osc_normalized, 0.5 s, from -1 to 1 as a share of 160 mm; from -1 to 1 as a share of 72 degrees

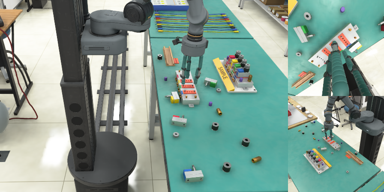R 438 -174 69, 0 0 -100, 2 -100 0, 48. Base. Camera 156 -1263 759, 6 81 -58, 100 -5 3

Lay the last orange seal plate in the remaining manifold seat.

[-0.070, 0.704, 0.051, 0.023, 0.045, 0.467, -0.20, 0.000, 0.000, 0.000]
